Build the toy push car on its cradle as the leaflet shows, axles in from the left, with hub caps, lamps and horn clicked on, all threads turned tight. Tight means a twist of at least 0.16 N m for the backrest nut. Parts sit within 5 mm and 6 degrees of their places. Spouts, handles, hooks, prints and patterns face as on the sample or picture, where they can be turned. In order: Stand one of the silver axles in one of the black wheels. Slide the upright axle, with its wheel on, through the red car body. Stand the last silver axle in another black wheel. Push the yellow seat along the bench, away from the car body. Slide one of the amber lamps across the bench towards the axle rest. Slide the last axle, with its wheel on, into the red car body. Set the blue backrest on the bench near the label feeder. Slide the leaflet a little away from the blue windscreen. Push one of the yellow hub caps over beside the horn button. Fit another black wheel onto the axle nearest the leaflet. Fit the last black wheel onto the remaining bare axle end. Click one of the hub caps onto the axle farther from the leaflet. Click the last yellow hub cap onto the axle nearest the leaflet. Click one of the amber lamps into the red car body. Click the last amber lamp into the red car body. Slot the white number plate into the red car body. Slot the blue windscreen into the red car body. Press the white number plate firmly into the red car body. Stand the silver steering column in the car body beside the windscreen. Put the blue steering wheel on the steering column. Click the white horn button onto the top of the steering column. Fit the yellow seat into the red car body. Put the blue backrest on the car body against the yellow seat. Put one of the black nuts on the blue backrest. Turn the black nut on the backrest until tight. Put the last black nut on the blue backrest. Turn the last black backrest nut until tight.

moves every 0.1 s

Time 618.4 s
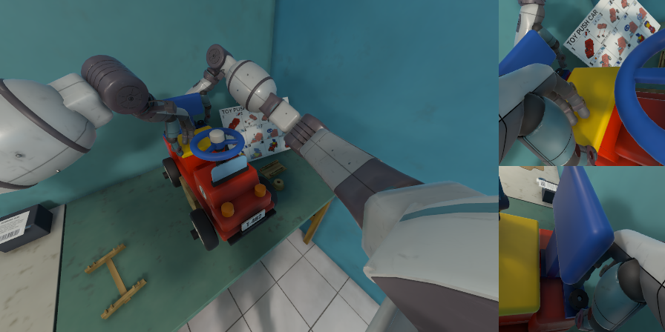C542 R450585425501600493401500488013t507534653i538580655m509555588e551574366 L451582369500600502485502401043t521474653i534410655m509410655e372556257 E464541

Rt498511499i503490499
Rt507512499i495488498 Li500499500m501499500
Rt510513499i492487497
Rt511507500i494491497
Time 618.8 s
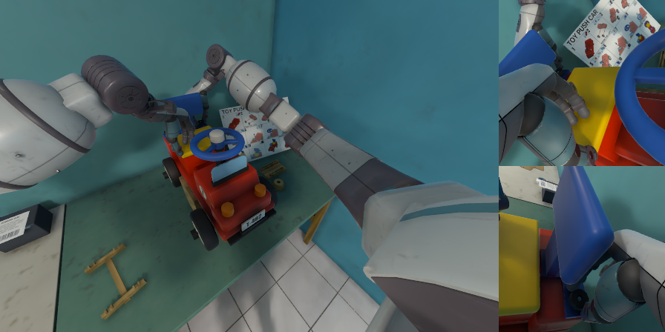C542 R450585425501600493401500488000t504544653i540572655m509555588e551574366 L450582369500600502485502401043t521474653i534410655m509410654e372556257 E464541

Rt511506500i494491497
Rt512506499i494492496
Rt512507498i492492496
Rt513508497i492492496
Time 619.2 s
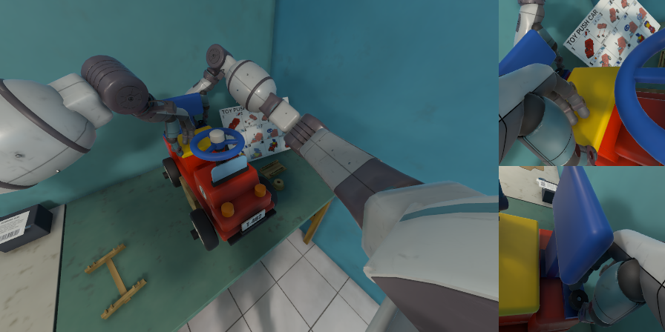C542 R450585425501600493401500488004t508540654i537575655m509555588e551574366 L451582369500600502485502401044t521474653i534410655m509410654e372556257 E464541

Rt514509497i492491496
Rt514510497i493490497
Rt513512497i494489497 Lm500500501
Ri496489496
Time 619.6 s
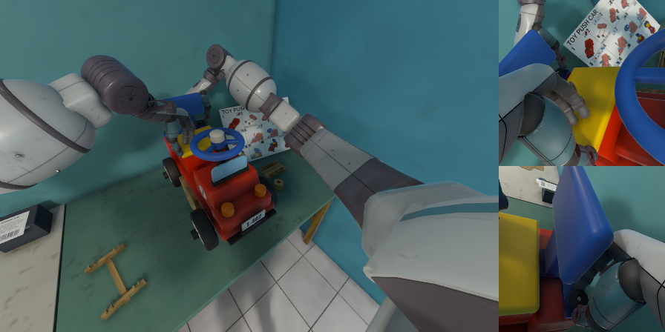C542 R450585425501600493401500488011t518535654i527579656m509555588e551574366 L451582369500600502485502401043t521474653i534410655m509410654e372556257 E464541

Rt504499499i497502499
Rt501496499i498505500
Rt500496499i500505500 Lm500499501
Rt495498500i505503500
